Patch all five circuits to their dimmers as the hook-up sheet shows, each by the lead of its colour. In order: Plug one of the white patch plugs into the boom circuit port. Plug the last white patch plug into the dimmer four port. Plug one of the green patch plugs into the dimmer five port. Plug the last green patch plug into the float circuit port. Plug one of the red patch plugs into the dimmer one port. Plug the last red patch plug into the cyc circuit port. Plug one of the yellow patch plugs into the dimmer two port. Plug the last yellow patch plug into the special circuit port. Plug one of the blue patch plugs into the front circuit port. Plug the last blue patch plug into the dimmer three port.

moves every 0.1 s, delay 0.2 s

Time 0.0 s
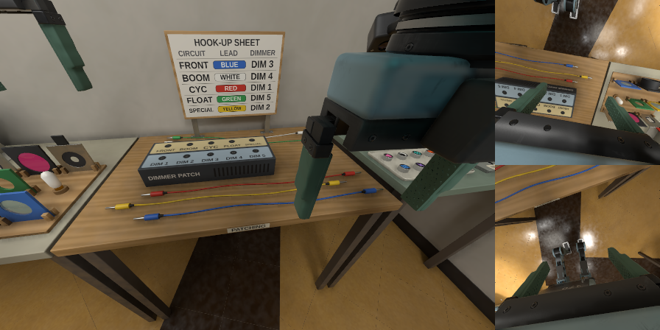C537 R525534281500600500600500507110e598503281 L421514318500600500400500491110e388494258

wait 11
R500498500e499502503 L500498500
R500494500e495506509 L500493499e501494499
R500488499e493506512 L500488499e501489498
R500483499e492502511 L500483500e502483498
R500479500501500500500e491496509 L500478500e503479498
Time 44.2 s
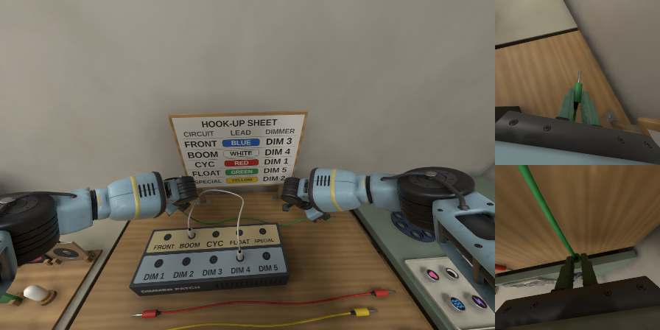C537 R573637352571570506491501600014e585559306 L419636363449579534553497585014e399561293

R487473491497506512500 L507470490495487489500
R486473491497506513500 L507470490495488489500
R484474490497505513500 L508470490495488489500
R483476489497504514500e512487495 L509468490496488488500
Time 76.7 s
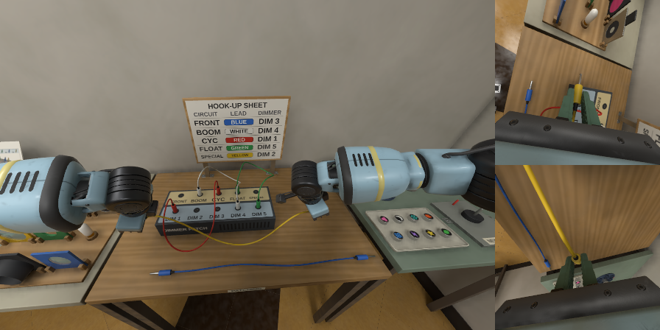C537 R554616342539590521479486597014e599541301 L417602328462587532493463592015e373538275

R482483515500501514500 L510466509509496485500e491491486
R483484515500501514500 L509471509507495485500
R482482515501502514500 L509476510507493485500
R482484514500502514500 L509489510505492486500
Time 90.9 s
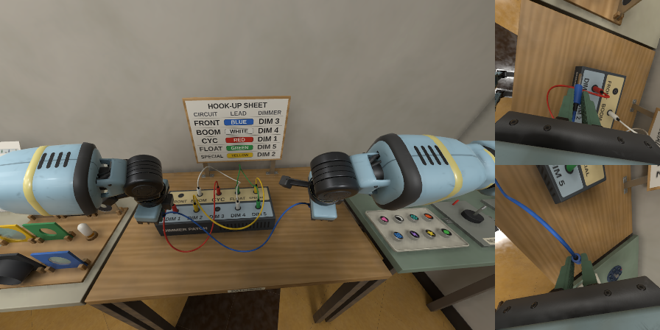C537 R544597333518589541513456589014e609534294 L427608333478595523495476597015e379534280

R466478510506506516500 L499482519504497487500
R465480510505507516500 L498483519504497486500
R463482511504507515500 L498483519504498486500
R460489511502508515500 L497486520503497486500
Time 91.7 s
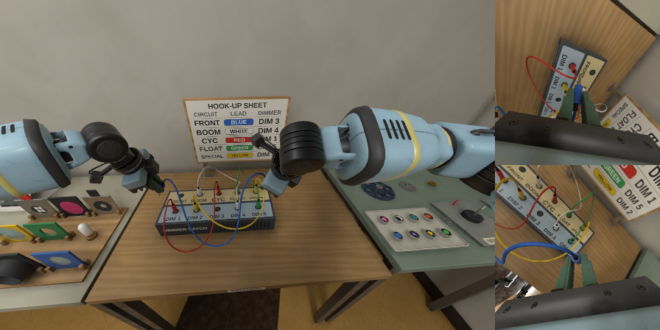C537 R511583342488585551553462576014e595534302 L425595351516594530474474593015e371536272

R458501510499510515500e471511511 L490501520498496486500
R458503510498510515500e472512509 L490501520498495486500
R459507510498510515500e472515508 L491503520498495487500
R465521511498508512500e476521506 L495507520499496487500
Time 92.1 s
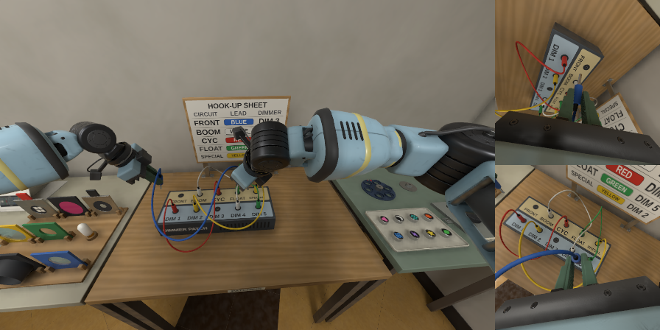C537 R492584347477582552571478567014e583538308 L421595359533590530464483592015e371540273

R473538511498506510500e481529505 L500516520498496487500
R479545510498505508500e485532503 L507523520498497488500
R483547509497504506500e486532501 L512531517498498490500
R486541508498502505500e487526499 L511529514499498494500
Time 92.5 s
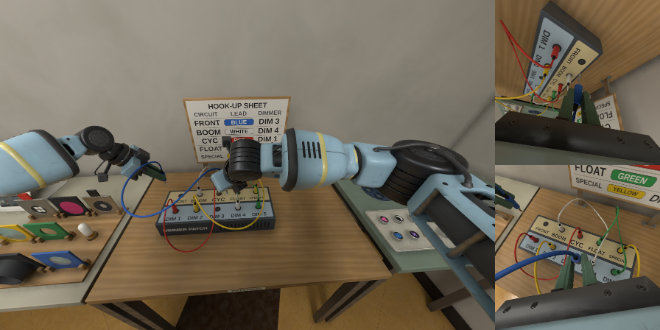C537 R478596352469580552581494559014e572546311 L419600368548583530455494589015e374547276

R488535506499501503500 L508526510499499497500
R491526505 L505521506
R494519503 L503516503
R498510502 L502508502
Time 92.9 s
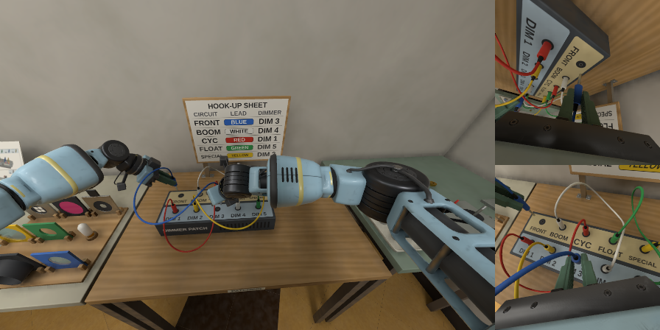C537 R471613355466579551583500556014e566559310 L424613373555579529454500589015e381556282

hold
hold
hold
hold
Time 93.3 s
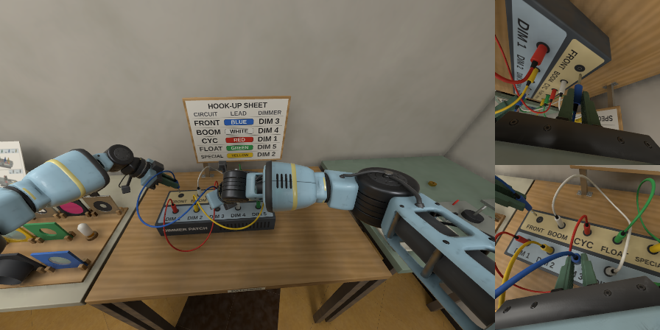C537 R470616356466579551583500556014e563562310 L424616374554579529454500589015e383558283

hold
hold
hold
hold
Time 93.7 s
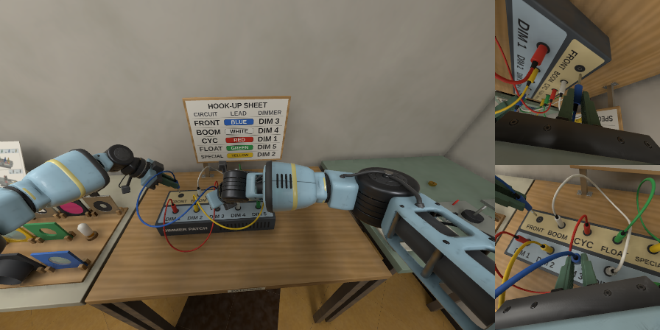C537 R470616356466579551583500556014e564562310 L424616374554579529454500589015e383558283

R494500501 L501501499
R490502502 L502503497
R493504501 L501506498
R498506501 L500507499
R500507500 L500507500
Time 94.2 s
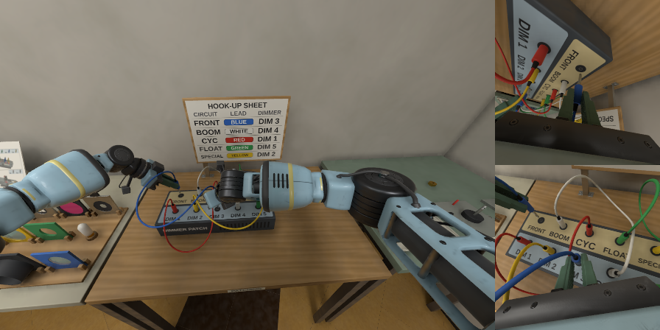C537 R468617356466579551583500556014e561562310 L425616374554579529454500589015e382559283

R500507500 L500507501
R500507500 L500507501
R500507500 L500507500
R500505500
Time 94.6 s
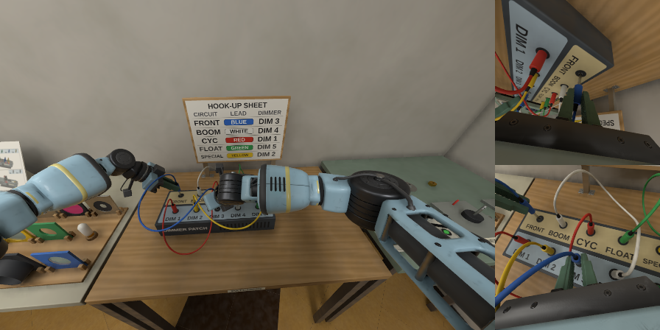C537 R468619356466579551583500556014e560564310 L425619373554579529454500589015e383560283

hold
hold
hold
R500507500 L500508500
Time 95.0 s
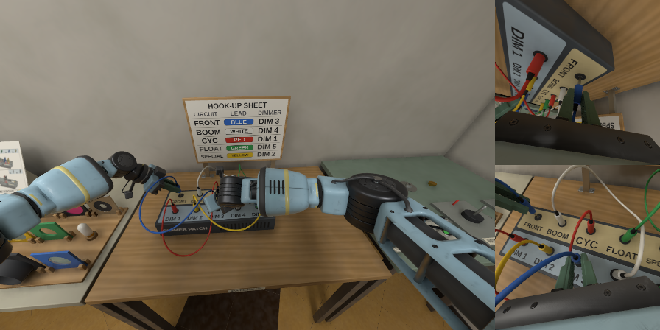C537 R468622356466579551583500556014e560565310 L425622373555579529454500589015e383562283

R500515500 L500515500e504504502
R500518500 L499518500
R500518500e498507499 L499518500499500500500
R500520500e498507499 L500520500
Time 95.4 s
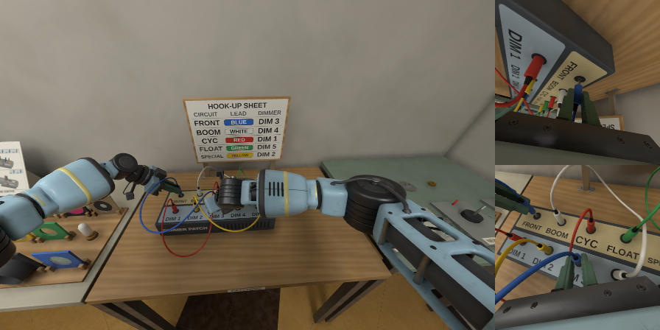C537 R468624357466579551583500556014e560567310 L425624374555578529454499589015e384563284

R500520501498500499500e498508499 L500521500
R500515501e498505499 L499516500
hold
L499512500
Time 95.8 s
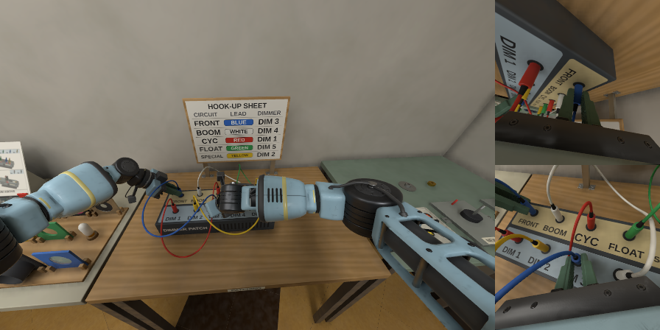C537 R467627357465578552583500556015e559568310 L425627374556578530453500588015e385565285

hold
hold
R500505500 L499505500
R500499500 L499499500
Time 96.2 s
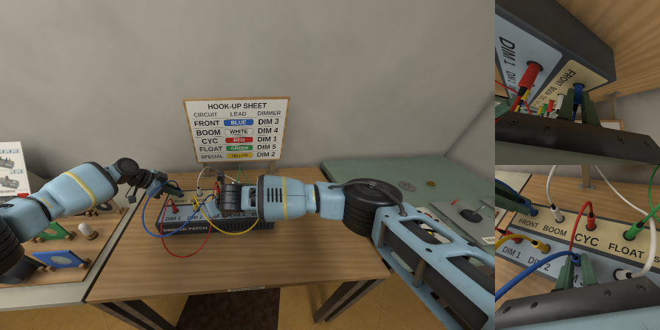C536 R467627357465577552583500556014e559568310 L424627375556578530453500588015e385565285

R500498500 L499498500
L499497499
hold
hold
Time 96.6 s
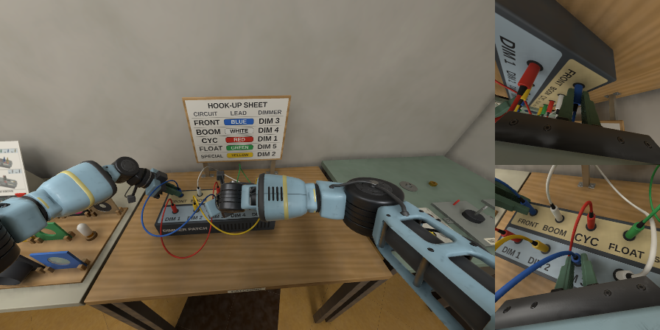C537 R468627356465579551583500556014e560568309 L425627373555578528454501589015e385564283

hold
R500499500500500500517 L499499499500500500517
R500500500 L499500499
hold
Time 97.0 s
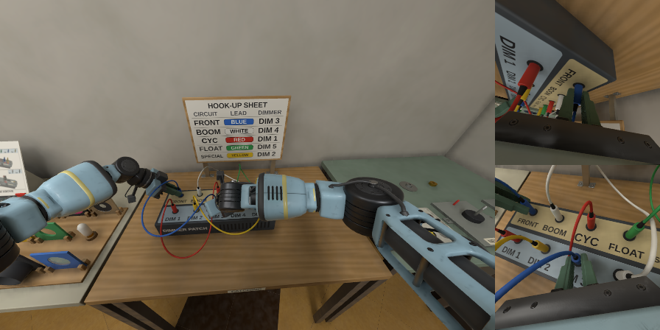C537 R468627356466579551583500556014e560567309 L425627373555579529454500589015e385564283

hold
R500503499
R501500498 L500500500
R503492495 L498496498
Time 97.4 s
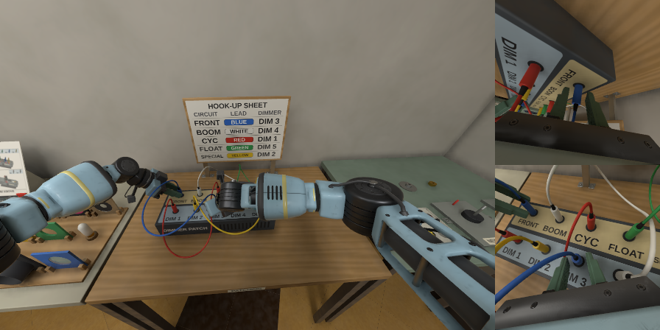C537 R468627356466579551583500556031e559568309 L425627373555579529454500589032e385564284

R505483492 L495491497
R507472489500499499500 L492484496
R508463487499498498500e513475504 L491480495
R509456490499497498500e512470504 L491476495500500501500
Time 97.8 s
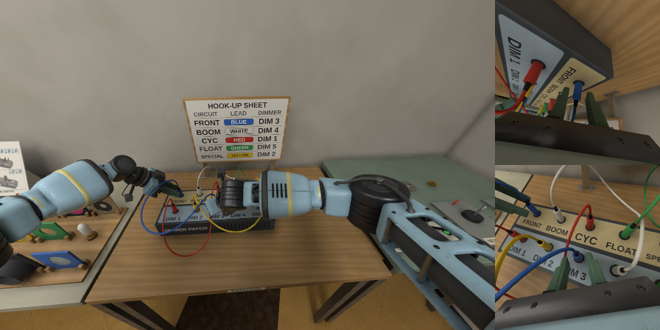C537 R469621354466579551583500556031e562566309 L423624373555579529454500589032e383563283

R510457493499497498500e513473502 L493476495
R522467500499496498500e522479499 L494475496499501501500
R534479506498495497500e532485496 L495475497
R543490510498495497500e537491494 L495474497500501501500
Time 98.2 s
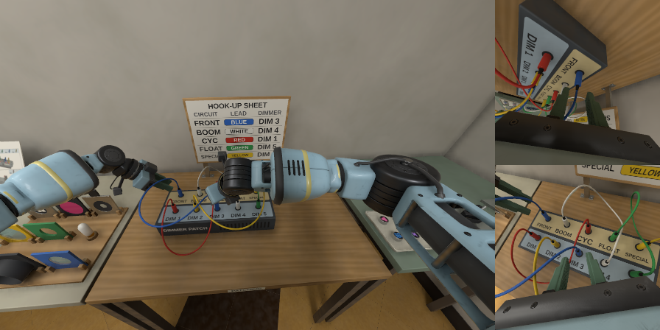C537 R474603350465580549580498560031e567555311 L420614371554579529454500589032e379557280

R545496511499496497500e537494492 L494476495500501502500
R546499511499496497500e537496489 L489480492499502503500
R546498512499496497500e536496487 L484483489499502503500
R546498513498496497500e534497486 L481491486498502504500
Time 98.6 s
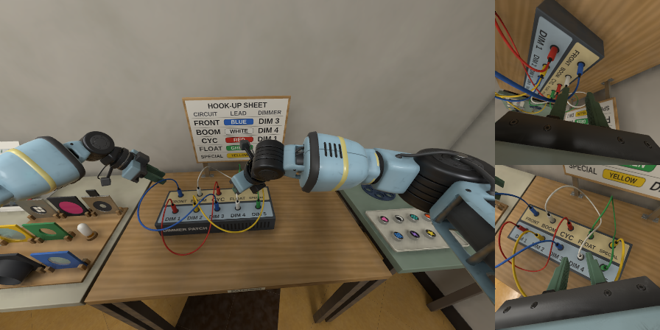C537 R490599353466583545576496565031e583550308 L417604369553580527455499589032e376552278

R546498512498495497500e531497486 L479496484498503504500
R545498512499495498500e529497485 L478496484499503504500
R545499512499496498500 L478497483499503504500
R540498511499497497500 L481497485499502504500
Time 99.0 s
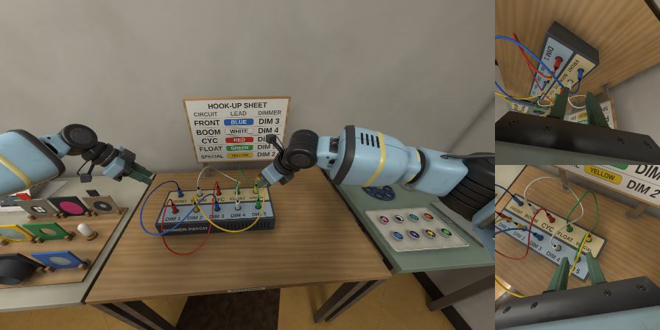C537 R513597359466585540571495571031e598548302 L408598362549584524459498591032e372548274

R534500508499497497500 L484498488499502503500
R525500506499498498500 L487499491499502502500e495494494
R518500505499498499500 L491499494499501502500e497495496
R509499503
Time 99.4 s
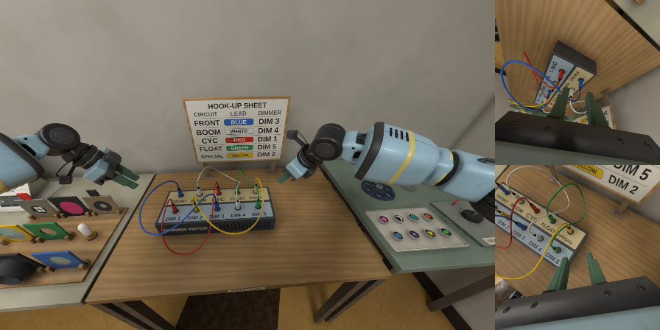C537 R528597363467587538567493574031e608548296 L401597357545587521462497592032e367547269

L499500499
hold
hold
R500500500
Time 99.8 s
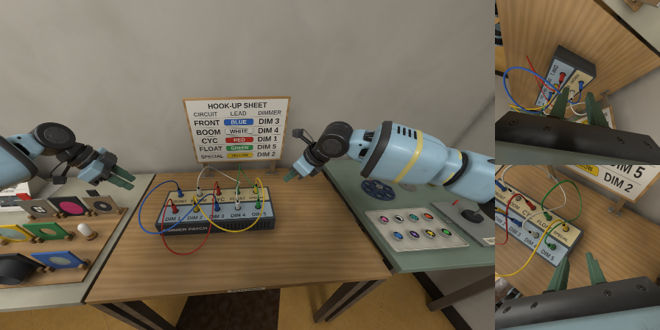C537 R533597364467587536566493575031e610548294 L398597355544588520462498593032e366545268

hold
hold
hold
hold
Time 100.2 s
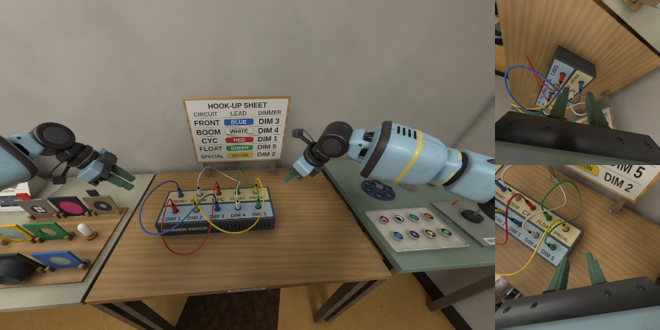C537 R533597364467587536566493575031e610548295 L398597355544588520462498593032e366545268

hold
hold
hold
hold
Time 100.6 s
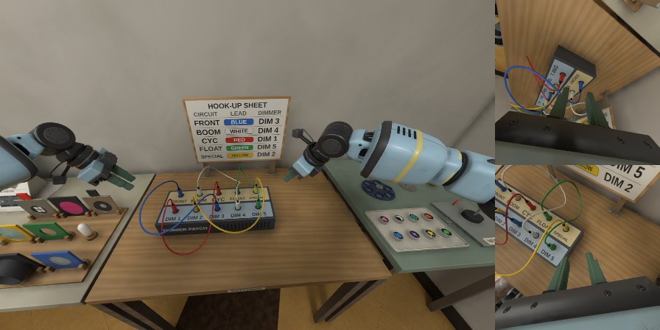C537 R533597364467587536566493575031e610548294 L398597355544588520462498593032e366545268

hold
hold
hold
hold
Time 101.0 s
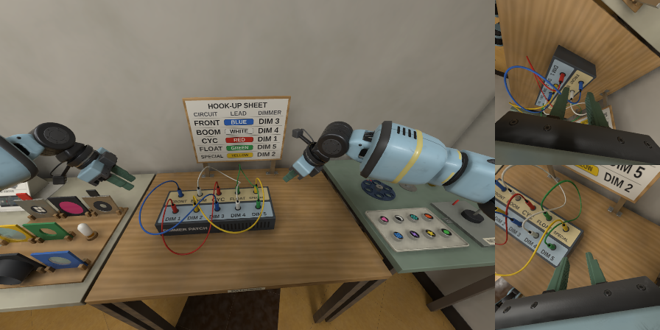C537 R533597364467587536566493575031e610548294 L398597355544588520462498593032e366545268

done
